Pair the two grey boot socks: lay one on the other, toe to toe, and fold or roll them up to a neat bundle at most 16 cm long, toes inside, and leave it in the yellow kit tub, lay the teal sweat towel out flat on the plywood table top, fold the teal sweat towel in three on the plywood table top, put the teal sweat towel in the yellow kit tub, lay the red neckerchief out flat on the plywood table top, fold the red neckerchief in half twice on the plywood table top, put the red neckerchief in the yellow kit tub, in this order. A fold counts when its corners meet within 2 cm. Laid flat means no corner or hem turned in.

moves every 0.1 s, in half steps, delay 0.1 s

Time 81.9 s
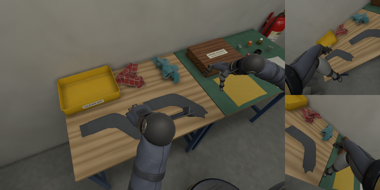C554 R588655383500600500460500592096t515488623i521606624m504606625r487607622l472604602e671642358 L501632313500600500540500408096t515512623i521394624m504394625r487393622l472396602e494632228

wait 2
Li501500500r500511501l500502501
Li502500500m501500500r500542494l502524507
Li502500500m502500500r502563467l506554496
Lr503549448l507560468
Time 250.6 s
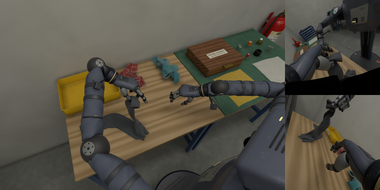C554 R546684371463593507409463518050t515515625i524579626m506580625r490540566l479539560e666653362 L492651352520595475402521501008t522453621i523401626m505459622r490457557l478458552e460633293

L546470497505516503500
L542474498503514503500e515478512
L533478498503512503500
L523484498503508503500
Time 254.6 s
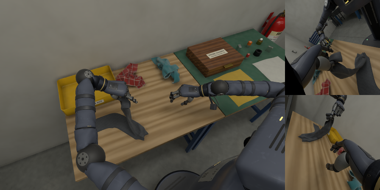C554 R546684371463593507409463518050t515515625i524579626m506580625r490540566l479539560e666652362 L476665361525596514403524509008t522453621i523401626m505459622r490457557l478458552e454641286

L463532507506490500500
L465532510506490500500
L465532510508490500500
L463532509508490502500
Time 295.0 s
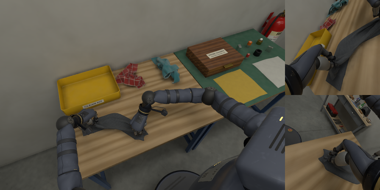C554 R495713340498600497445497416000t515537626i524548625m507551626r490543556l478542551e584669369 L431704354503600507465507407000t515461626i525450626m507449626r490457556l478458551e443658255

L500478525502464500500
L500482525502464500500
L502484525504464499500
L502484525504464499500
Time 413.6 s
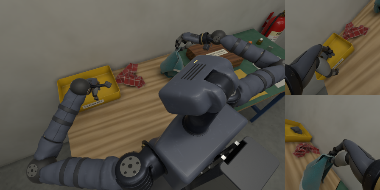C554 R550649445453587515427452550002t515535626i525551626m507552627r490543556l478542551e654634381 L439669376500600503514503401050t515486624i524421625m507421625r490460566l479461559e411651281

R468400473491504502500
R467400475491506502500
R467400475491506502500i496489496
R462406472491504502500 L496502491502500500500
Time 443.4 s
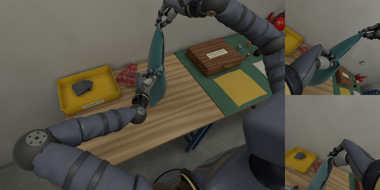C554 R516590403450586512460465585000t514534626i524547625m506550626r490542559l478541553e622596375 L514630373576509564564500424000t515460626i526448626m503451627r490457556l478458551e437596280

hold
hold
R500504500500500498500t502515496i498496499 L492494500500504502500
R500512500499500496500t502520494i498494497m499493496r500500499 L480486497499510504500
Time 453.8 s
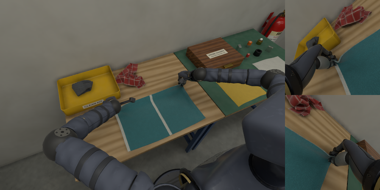C554 R561712424499600502460498592000t514536626i524548625m506549626r490543556l478542551e642640369 L456712378498600502539503408000t514459626i526448626m503451626r490457556l478458551e441619293

R497514505e492508500 L497514505
hold
hold
hold
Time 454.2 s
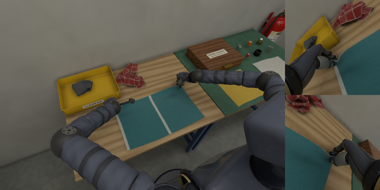C554 R561714425499600503460497592000t514536626i524548625m506549626r490543556l478542551e641641369 L456714379498600503539504408000t514459626i526448626m503451627r490457556l478458551e442620294

hold
hold
L500500500
hold
hold
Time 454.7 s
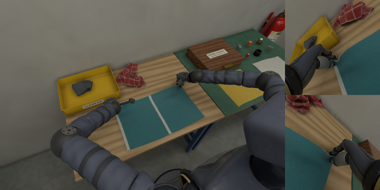C554 R561714425499600503460497592000t514536626i524548625m506549626r490543556l478542551e641641369 L456714379498600503539503408000t514459626i526448626m503451627r490457556l478458551e442620294

hold
L500500500
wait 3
Rr500500499
Rt502516495i499496499m500497497r500500501l500499501 L498502501t502485495i497506498m502506496r500500501l500500501
R500502502t501502498i501510502m501509499r500498504l500500503 L498504501t501501499i499494500m503492499r500502504l501501504
Rt501488499i500519501m501516500r500498508l501498507 L498504501t501516499i499484500m502481499r500502508l501502507
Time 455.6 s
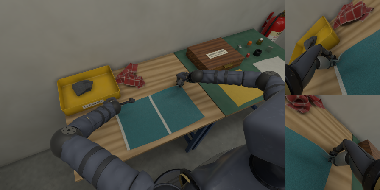C554 R561714425499600503460497592000t514536626i524549625m506551626r490543557l478541552e641641369 L456714379498600503539504408000t514459626i525447626m505450627r490457557l478458552e442620294

Rt501484499i500521501m500520500r500499504l501499504 Lt501516499i500482499r500501504l500501504
Rt500483499i499517498m500515500r500500502 Lt500521498i499485499m500484499r500500502
Rt500488499r500500502l500500502 Lt500516498i499493499m500492499r500500502l500500502
Rt500492499i500503499m500502500l500500502 Lt499512499i499498500m500497500l500500502
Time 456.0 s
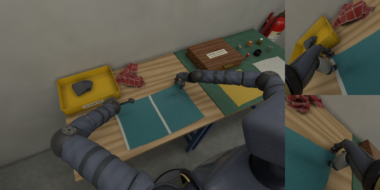C554 R561715426499600503460497592035t515521624i524571626m506571625r490541562l478540556e641641369 L455715379498600503539503408033t515477624i524428625m506429625r490459562l478460557e442621294

Rt500497500r500500502 Lr500500502
Rt500502501r500500502l500499501 Lt500497501r500500502l501501501
R500500502t500504501 L500500502t500494501r500501501
Rt500504500r500499501 Lr500501501
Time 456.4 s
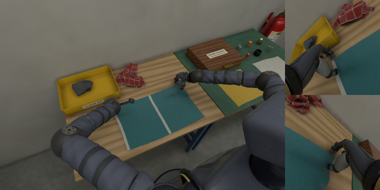C554 R561715426499600503460497592039t515518624i524572625m506572625r490541565l478540559e641641369 L456715379498600503539503408041t515483624i524427626m506428625r490459565l478461559e442621294

R500500502t500503500l501500501 L500500502
R500500502t500503500 Lt500498500
R499500504 L500500502
L500500502
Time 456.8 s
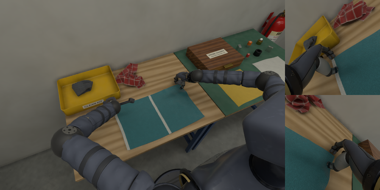C554 R561715426499600503460497592036t515522624i524572625m506572625r490540566l479539560e640641369 L455715380498600503539503408036t515479624i524427626m506428625r490460566l479461559e442621294

R498500501 L500500502
L500500502
R500500502 L500500502
R500500502 L498500501t500499501
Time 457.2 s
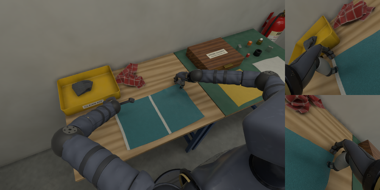C554 R560715426499600503460497592035t515522624i524572625m506572625r490540566l479539560e640641369 L455715380498600503539503408036t515479624i524427626m506428625r490460566l479461559e442621294

Rt500499500 L498500501
L500500502
R500500502
R500492502 L500492500
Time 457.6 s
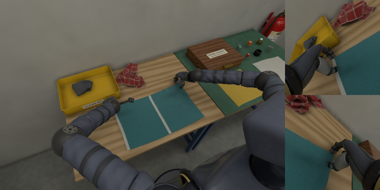C554 R560715427499600503460497592035t515522624i524572625m506572625r490540566l479539560e640641369 L455715380498600503539503408035t515478625i524427626m506428625r490460566l479461559e442621294

R500480500 L500482500t500500499
R500462498 L500464500e487492478
R503446497500498500500t500498500i500502500m500502500 L501446496500502500500
R509444490502492500500t500491500i500509500m500509500 L502444486500508500500t500509500i500492500m500491500
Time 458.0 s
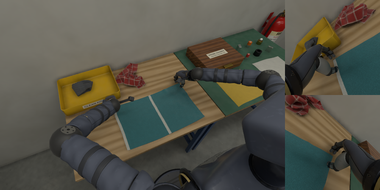C554 R560709427499600503460497592036t515522624i524572625m506572625r490540566l479539560e642638370 L455709380498600503539503408035t515478624i524427626m506428625r490460566l479461559e440618291

R518454480500484500500 L502452476500518500500t500510500i500491500
R523466473500474500500 L505466464500526498500
R527474468500468500500 L505476458500530498500
R530480462500464500500 L504482453500534500500e478488447
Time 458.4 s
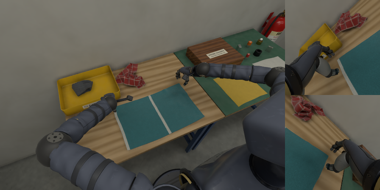C554 R564700422498600504447496585053t515513624i524581625m506581625r490540566l479539560e651633367 L456700375499600504525504403053t515487624i524419626m506419626r490460566l479461559e436613282

R532480463500464500500 L504480452500536500500e479492443
R532482463498464500500 L504480452500536500500e483494446
R530480462498466501500e540470479 L504482452498534500500e485492447
R530482462498466501500 L504482452498534500500e488494450
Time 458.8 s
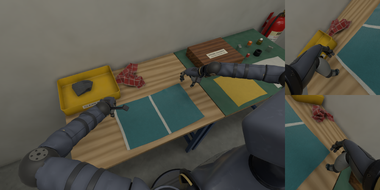C554 R571696414498600503427496568053t515513624i524581625m506581625r490540566l479539560e661628362 L457696364499600504499504400054t515488624i524419626m506419626r490460566l479461559e432611270

R532482465500464500500 L506482454500536500500e489496448
R532484463500464500500 L506482452500536500500e491502448
R530480462500464500500 L504482452500536500500e494502451
R532484463498464500500 L504484452498536500500
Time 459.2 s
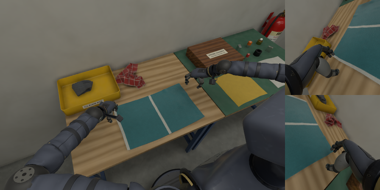C554 R577692406496600502412496547053t515513624i524581625m506581625r490540566l479539560e669623357 L458692354500600504474504403054t515488624i524419626m506419626r490460566l479461559e430611259

R532482463498464500500 L506482454498536500500
R529480466500466500500 L505480456500534500500
R527482466500466500500 L505484456500532500500
R522486471498472500500 L503486464500526498500
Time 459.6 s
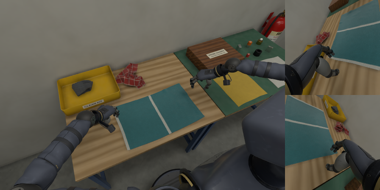C554 R584688399496600501403496523053t515513624i524581625m506581625r490540566l479539560e674622352 L459688344501600503451504413054t515488624i524419626m506419626r490460566l479461559e429612250

R515490481498482500500 L502490476499520498500
R508496492500490500500 L501494488
R502500499500496500500 L500498498500504500500
L500500500
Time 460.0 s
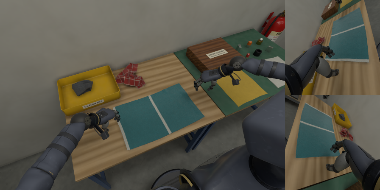C554 R587686395496600501401496511053t515513624i524581625m506581625r490540566l479539560e676622350 L460686340502600503441504420054t515488624i524419626m506419626r490460566l479461559e429613247

hold
hold
hold
R495500495500498500500 L510496511500502500500
R489498487500496500500 L523492522500504500500
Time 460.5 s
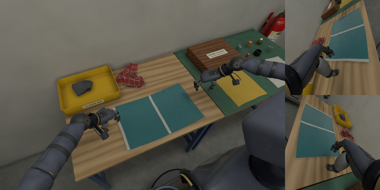C554 R587686395496600500401496511053t515513624i524581625m506581625r490540566l479539560e676622351 L460686340502600503440504420054t515488624i524419626m506419626r490460566l479461559e429613248

R481498477500492500500 L543488540500508500500
R472498470500488500500 L558484554500512502500e506482576
R466498464500486500500 L569480563500514502500
R464498464500486500500 L572480566500514500500
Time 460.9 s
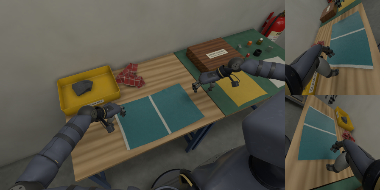C554 R582686390496600500400496504053t515513624i524581625m506581625r490540566l479539560e674622352 L470683349502600503435503424054t515488624i524419626m506419626r490460566l479461559e430610262

R464500462500486500500e483498516 L574486566500514498500
R463504460500486500500 L574494566500514500500
R463508460500486500500 L574502566500514500500
R463514460498486500500 L574510566500514500500e539506590
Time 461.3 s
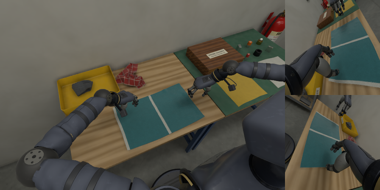C554 R574686381496600500400496494053t515513624i524581625m506581625r490540566l479539560e670623356 L485681364502600502427503432054t515488624i524419626m506419626r490460566l479461559e435610282

R464516462498486500500 L573514568502514500500e545512590
R465516460500486500500 L573516568502514500500e551516585
R463516460500486500500 L574516566502514499500e554522580
R462518462500484500500 L572518566502514499500
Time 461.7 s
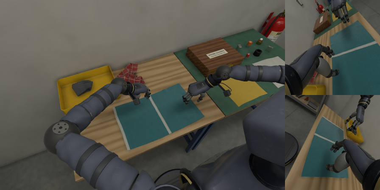C554 R566690373497600499401497483053t515513624i524581625m506581625r490540566l479539560e665625360 L501684378503600502420503440054t515488624i524419626m506419626r490460566l479461559e446613300

R464522462500484502500 L568526565502516500500
R466528464500486502500 L567538562500516500500
R468532465500486500500 L565544560500514500500e579546563
R469534467500484500500 L562550557502514500500e585546557
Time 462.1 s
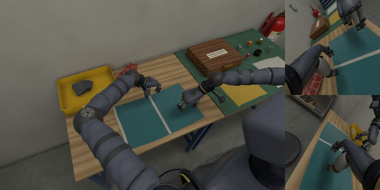C554 R559695365497600499404496472053t515513624i524581625m506581625r490540566l479539560e658629364 L516691392503600501414504449054t515488624i524419626m506419626r490460566l479461559e462623315

R471534468500486500500 L558552554502514500500
R472532470500488500500 L556548549502512500500
R479524476500490500500 L542538538502508500500
R487516484500492502500 L527524525502506500500
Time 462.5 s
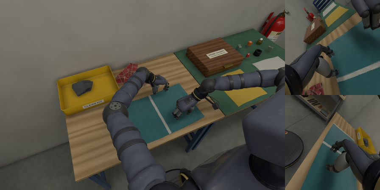C554 R553702358497600498407497463053t515513624i524581625m506581625r490540566l479539560e651634367 L528701403503600501409504458054t515488624i524419626m506419626r490460566l479461559e481633324

R494508492 L511510513
L503502503
hold
hold
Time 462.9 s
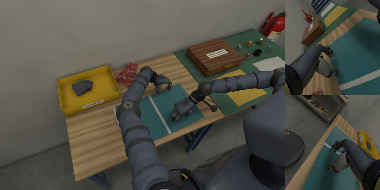C554 R551703357496600498408496460053t515513624i524581625m506581625r490540566l479539560e650635367 L531703406503600501408504460054t515488624i524419626m506419626r490460566l479461559e485635326

hold
hold
R500506500 L500506500
R500514500 L500516500
R500528500e493504502 L500528500
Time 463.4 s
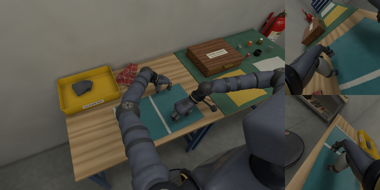C554 R551704357496600498408496460053t515513624i524581625m506581625r490540566l479539560e650635367 L531704406503600502409504460054t515488624i524419626m506419626r490460566l479461559e486636326

R500536500e491508502 L500536500
R498540500e490516499 L500540500
R499540498 L500540500
R500532500 L500530500
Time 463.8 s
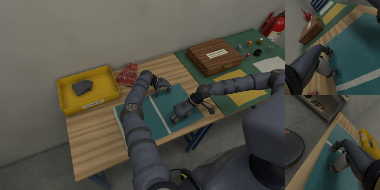C554 R551712357496600498408496460053t515513624i524581625m506581625r490540566l479539560e648638367 L530712406503600501409504460054t515488624i524419626m506419626r490460566l479461559e491641326

R502520500 L500520498
R500508500 L500510500
Rt500505500i500496500m500496500 Lt500495500i500504500m500504500
R498506500500500500500i500495500m500495500 L496506499t500494500i500505500m500505500
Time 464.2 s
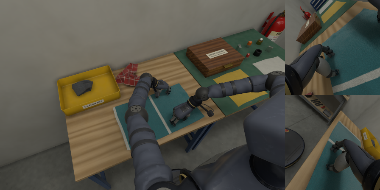C554 R551715357497600498408496460053t515513624i524581625m506581625r490540566l479539560e647639367 L531715406503600502409504460054t515488624i524419626m506419625r490460566l479461559e493642326

R496506499i500495500m500495500 L494506499i500505500m500505500
R493506496t500505500i500495500m500495500 L492506498t500495500i500505500m500505500
R493506496i500495500m500495500 L493506496i500505500m500505500
R493506496i500495500m500495500 L493506496t500496500i500506500m500505500
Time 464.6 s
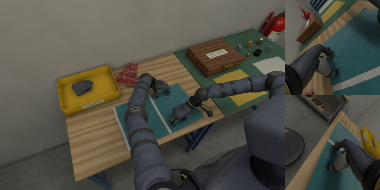C554 R550715357497600499408497460045t515514624i524574625m506574625r490540566l479539560e646639367 L530715405503600502409503460043t515483624i524425626m506426625r490460566l479461559e491642325

R493506496t501500500i500495500m500495500 L492508498t500496500i500506500m500505500
R495506497i500495500m500495500 L492508498t501496500i500506500m500505500
R494506499i500495500m500495500 L493506496t500496500i500506500m500505500
R494506499i500495500m500495500 L491508496i500506500m500505500
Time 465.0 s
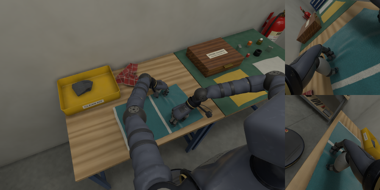C554 R549715356497600499408497460041t514512624i524569625m506569625r490540566l479539560e645640368 L529715405503600502409504460033t515479624i524431626m506432625r490460566l479461559e490642325

R493506496i500495500m500495500 L490508498t500496501i500507500m500505500
R493506496t500503500i500495500m500495500 L490508498t500496501i500507500m500505500
R495506497i500495500m500495500 L491508496t500496500i500507499m500505500
R495506497i500495500m500495500 L491508496t500494500i500508499m500505500
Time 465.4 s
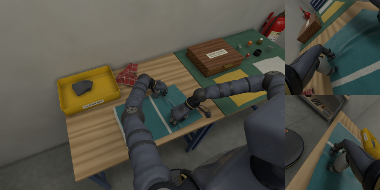C554 R548715355497600499408497460036t515511624i524562625m506562625r490540566l479539560e644640368 L527715404503600502409504460021t515474625i524438626m506438626r490460566l479461559e488642324

R493508496i500495500m500495500 L490508498t500494500i500507500m500506500
R493508496i500494500m500495500 L490508498i499506500m500506500
R495508497i500495500m500495500 L491508496t500494499i499507499m500507499
R495508497i500494500m500495500 L491508496t500494499i499508498m500506499
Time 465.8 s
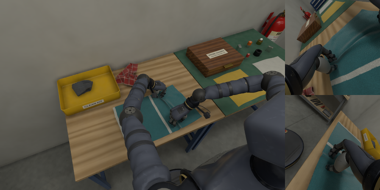C554 R546715355497600499408497460030t514511624i524556626m506556625r490540566l479539560e643640368 L526715404503600502409504460009t515468625i524445626m506444626r490460566l479461559e487642324

R495508497i500494500m500495500 L490508498t500495500i500507499m500506500
R495508497i500494499m500495500 L492508498t500495500m500505500
Rm500495500 L491508496t500498500i499501500m500506500
Rt501510500i499499500m500498499 Lt500492498i498505499m500504498
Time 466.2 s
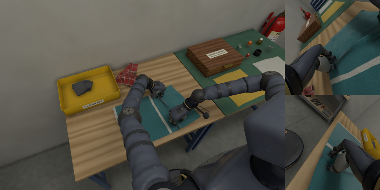C554 R545715354497600499408496460023t514511624i524548625m506550626r490540566l479539560e642641369 L525715403504600502408504460003t515466625i525449626m506448627r490460566l479461559e485642323

Rt501516499i498497499m500497498r500500498l500500498 L494510499t501486496i497508497m499507496r500500497l500500498
Rt502522498i498494498m499494497r500500497 Lt501481494i497510496m499509495
Rt502519497i498493497m499493497r500500497l501500497 Lr500500497l501500497
Rt502516497m499493497r500500497 Lr500500497
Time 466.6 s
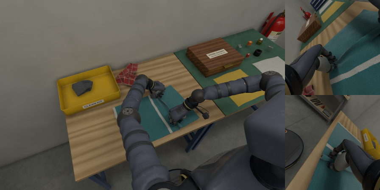C554 R545715354497600499408497460010t514521624i523545624m506547624r490540564l479539558e642641369 L525715403503600502409504460001t515466625i524449626m507450626r490460563l479461558e485642323

Rt502516497m499493497r500500497l501500497 Ll501499498
Rr500500497 Lr500500497l500500498
R494502499t502516497r500500497l500500498 L492504498l500500498
R487492495t502517497r500500497l500500498 L485494494r500499497l500500498
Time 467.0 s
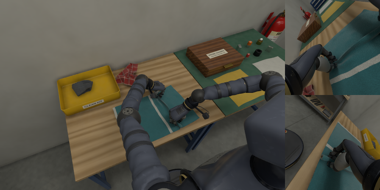C554 R545715354497600499408497460009t514522624i523545624m504546625r491540560l479539554e642641369 L525715403503600502408504460001t515465625i524449626m507450626r490460560l479461554e485642323

R474474489m501494497l500500498 L472476489l500499498
R459450483r500501498l500501498 L457452483r500499498l500499498
R448438478t501515497 L448438478r500499498
R442436475l500501499 L442436475l500499499
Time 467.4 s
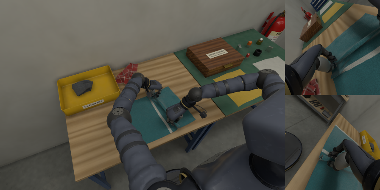C554 R537706351496600498408496460005t515525624i523546624m506544624r491540557l479540552e636639371 L516706400503600502409504460001t516465625i524450626m507450626r490459557l478460552e473637319

R439440474r499501499l500501499e439474522 L439440474r499499499l500499499
R433442473t502515496e433476520 L434442475r499499499l500499499
R429448470r499501499l500501499 L429450472r500498499
R425456469r500502499 L425456471
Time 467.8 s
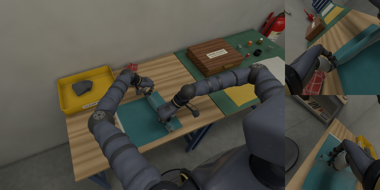C554 R523694345497600498408496460005t515525624i524547625m506544624r490541556l478541551e622634375 L503694394503600502409504460001t516465625i524450626m507450626r490458556l478458551e459630312

R422466468 L423466468r500499500e454478463
R420476467 L422476468e458480462
R420488467 L418490467e462492462
R418502467 L418502467e468502463
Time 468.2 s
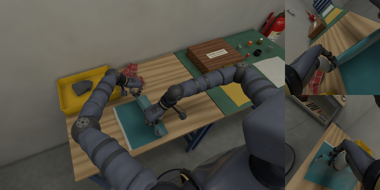C554 R506689338497600498408496460005t515526624i524547625m506544624r490543556l478542551e604634375 L486689387503600502409504460001t516465625i524450626m507450626r490457556l478458551e450626303

R420516467 L420516467e475510469
R423530468 L423528470e482514475
R429542472 L429542472
R433552473 L435554473
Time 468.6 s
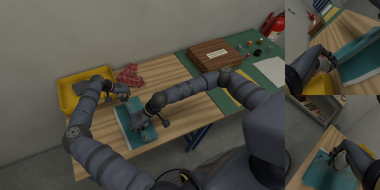C554 R489694331497600498408497460005t515526624i524547625m506545624r490543556l478542551e587637369 L469695380504600502409504460001t516465625i524450626m507450626r490457556l478458551e445629297

R442560475 L440560476
R452566479 L449564481
R464560487e468548463 L465556485
R478546490e484550467 L480544491
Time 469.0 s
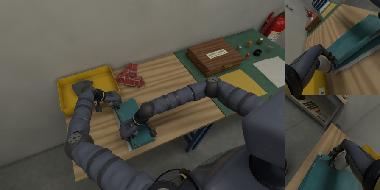C554 R478707327497600498408497460005t515526624i524547625m506545624r490543556l478542551e576646361 L458707376504600502409504460001t516465625i524450626m507450626r490457556l478458551e446637295

R491528496e496540476 L491526496
R498512500 L496510499
hold
hold
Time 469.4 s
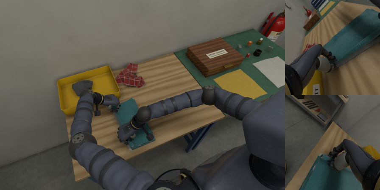C554 R477711326497600498408496460005t515526624i524547625m506545624r490543556l478542551e576651358 L457711375503600502409504460001t516465625i524450626m507450626r490457556l478458551e447638296

hold
Rt501513497i498495498m500498498r500500501l500500501 Lt501485495i498507497m499506496l500500501
R500500500t501508499i500505500m501508500r500499504l500500503 Lt500494497i499498500m499497498r500500503l500500503
Rt501502500i502515501m501517501r500498508l501498506 Lt499504499i500488500m499486500r500504506l501502506
Rt500499501i501517501m500519501r500499506l501498507 Lt499509499m499486499r500503508l501502507
Rt500497501i499515500m499516500l500499503 Lt499511500i499485499m500486500
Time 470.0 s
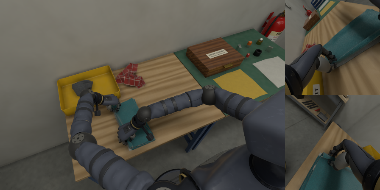C554 R477711326497600498408496460013t515529624i525557626m507557625r490541562l479540555e576651358 L457711375503600502409504460009t515466624i524443626m506441625r490459561l478460555e447638296

Ri499508499m500507500r500500502l500500502 Lt500506501i500491500m500494500r500500504l500501503
Ri499502499m500502500r500500502 Li500496500
Rl501499502
Rr500499501 Lt500499500
